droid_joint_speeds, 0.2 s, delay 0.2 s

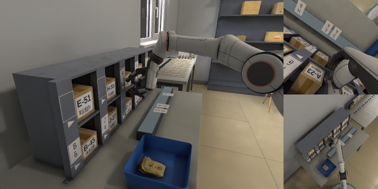R joints 27 42 46 -4 80 116, 849 -292 211, 90 17 -40, -39 -8 -92, 31, tips 23 40 176, 34 93 178, 9 93 178, -14 57 94, -31 55 85. Torso joints 328. Base. Camera 357 410 485, 48 -80 -36, -85 -52 1

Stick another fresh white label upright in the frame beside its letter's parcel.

[0.00, 0.00, 0.00, 0.00, 0.00, 0.00, 0.75, -0.012, -0.007, -0.001, 0.000, 0.000, 0.000, 0.000, 0.000, 0.000, 0.000, 0.000, 0.000, 0.000, 0.000, 0.000, 0.000, 0.000, 0.000, 0.00]
